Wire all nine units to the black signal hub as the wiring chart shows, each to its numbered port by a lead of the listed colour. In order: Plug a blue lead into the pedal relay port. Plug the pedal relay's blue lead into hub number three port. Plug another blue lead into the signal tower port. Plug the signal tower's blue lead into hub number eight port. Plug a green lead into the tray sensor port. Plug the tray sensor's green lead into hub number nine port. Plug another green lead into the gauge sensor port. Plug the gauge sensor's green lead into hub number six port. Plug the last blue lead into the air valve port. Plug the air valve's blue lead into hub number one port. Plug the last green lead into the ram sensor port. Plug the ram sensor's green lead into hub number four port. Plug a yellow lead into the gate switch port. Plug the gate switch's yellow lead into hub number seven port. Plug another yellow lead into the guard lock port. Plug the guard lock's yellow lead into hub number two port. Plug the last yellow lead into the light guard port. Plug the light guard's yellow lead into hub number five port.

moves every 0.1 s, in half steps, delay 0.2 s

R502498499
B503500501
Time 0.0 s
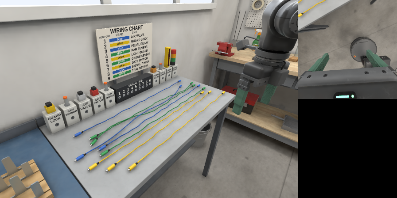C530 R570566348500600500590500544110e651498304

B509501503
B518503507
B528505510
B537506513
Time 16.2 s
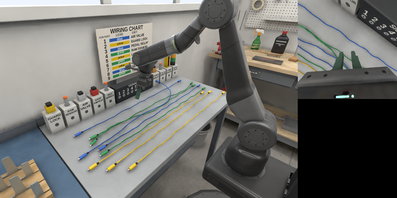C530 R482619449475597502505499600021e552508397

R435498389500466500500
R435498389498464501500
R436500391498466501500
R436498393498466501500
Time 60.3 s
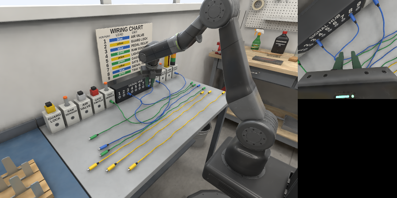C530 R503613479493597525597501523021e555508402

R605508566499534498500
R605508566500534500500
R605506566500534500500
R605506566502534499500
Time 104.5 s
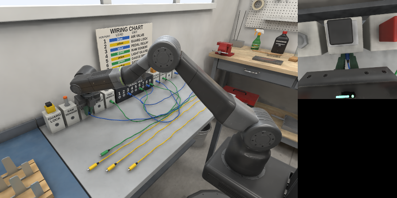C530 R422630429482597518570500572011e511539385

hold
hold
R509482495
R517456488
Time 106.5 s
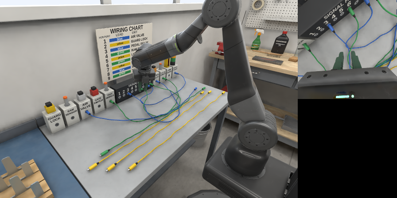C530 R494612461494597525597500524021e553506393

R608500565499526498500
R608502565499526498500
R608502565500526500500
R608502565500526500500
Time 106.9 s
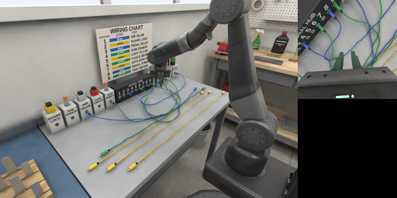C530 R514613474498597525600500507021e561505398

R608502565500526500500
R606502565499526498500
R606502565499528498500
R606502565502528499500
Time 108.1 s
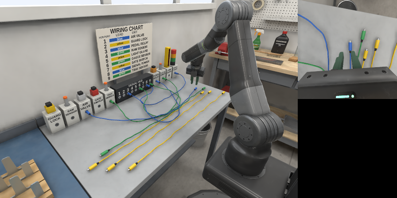C530 R580628514512597522587500450021e578514427

hold
hold
hold
hold
R499498496
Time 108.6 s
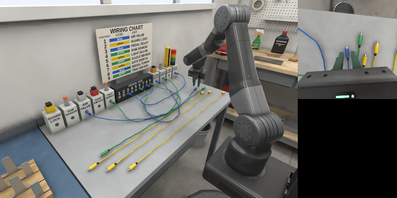C530 R583632516514597522584500446021e579517432

R498498494
hold
R499498496
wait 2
R499510496
R499524496
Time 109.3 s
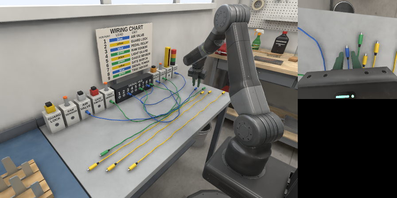C530 R583632515514597522584500446021e579516432

R499530496
R499526496
R499516496
R501506496
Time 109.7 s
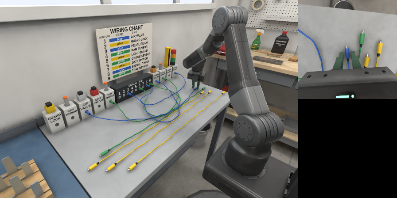C530 R583637515514597522584500446021e578518434

hold
hold
R499498498500500500479
hold
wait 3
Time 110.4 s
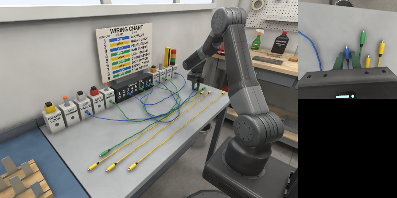C530 R583639515514597522584500446021e578519435

hold
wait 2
R501472497500492500500
R499444496500482500500
R488426483500468500500
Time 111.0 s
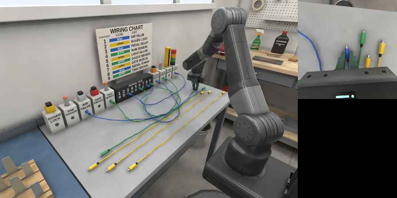C530 R583639515514597522584500446011e578519435

R474424467498458501500
R451430443496456501500
R430440424496460501500
R417452416496462499500
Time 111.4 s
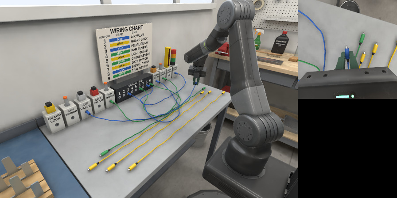C530 R580625512509597524594500465011e580512425

R411462416494464500500
R405474418494464502500
R400484424496464501500
R395492428498462501500
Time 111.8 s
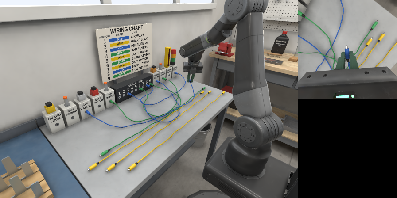C530 R563615496502597522600499493011e578504409

R392498431500462500500
R390498436503462501500
R389500440503464503500
R386500443501464504500
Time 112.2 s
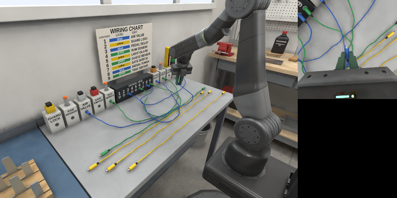C530 R544613482497598521599499517011e574501399

R383500448503462503500
R379500454503462503500
R379500461503462503500
R377502467501462502500
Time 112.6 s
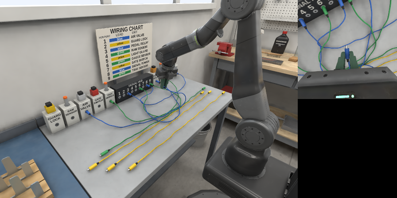C530 R521612470490597521590499543011e567501395

R377506474501466502500
R380522481501478502500
R387542490
R399558502499498503500
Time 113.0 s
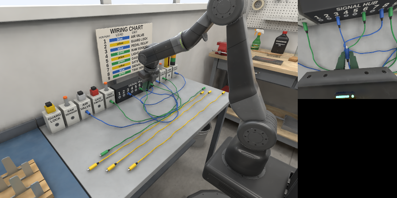C530 R492613461483597519573499568011e556506395

R415566510
R436558515
R455544515
R478522510
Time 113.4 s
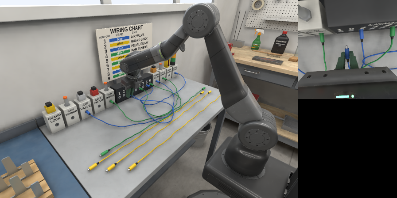C530 R470624461482597518570500572011e539517400

hold
R502498499
hold
hold
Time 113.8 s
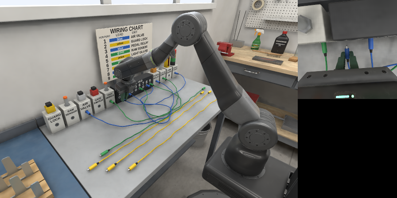C530 R463630463481597518570500572011e533522402

hold
R503498501
R504498501
hold
hold
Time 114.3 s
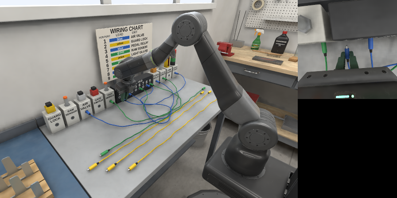C530 R463630463481597518570500571011e533522402

hold
R496498506
R491498511
R490500514
R489498512
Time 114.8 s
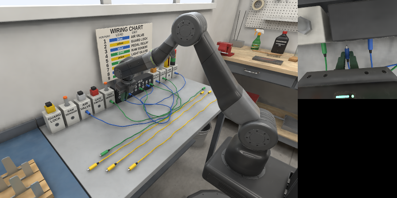C530 R463630464481597518570500571011e533522402

R489498512
R490498514
R488498515
R487498517
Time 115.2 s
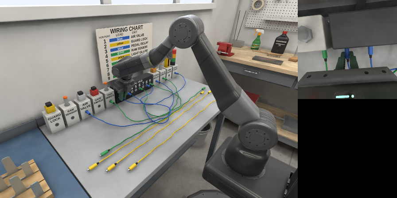C530 R461630466482597517570500571011e531525404

R488500515
R494498508
R497498505
R501498502
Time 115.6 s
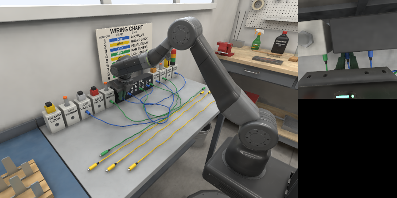C530 R459630467483597517570500572011e530526405

R503498501
hold
hold
R501498502502500499510
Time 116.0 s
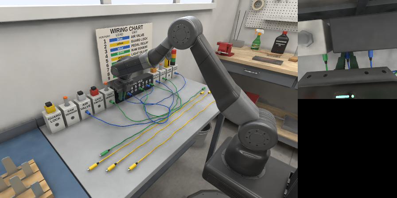C530 R459630467482597518570500572011e530526405

hold
hold
hold
hold
hold
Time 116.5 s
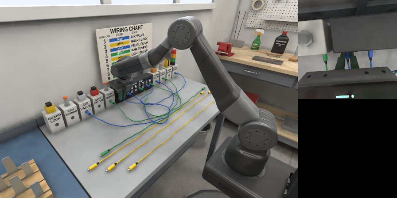C530 R459630467482597518570500572013e530526405

R508482493
R516454486
R519430468501492502500
R516418446500478500500
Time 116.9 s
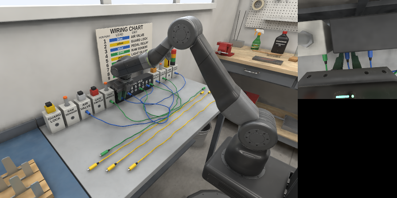C530 R459630467482597518570499572021e531525404

R504428425500466500500
R489454405500456500500
R481482393498450501500
R479498387499446498500
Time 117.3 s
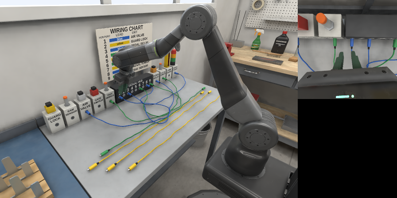C530 R462614456479596516559499581021e540515396

R483506387499446498500
R489512386498448501500
R493514386498448501500
R495514386499448498500
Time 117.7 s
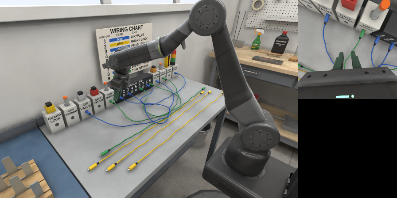C530 R458613433475597507524499597021e542511387

R495516386499448498500
R495518386499448498500
R497518385500448500500
R498520387498448501500
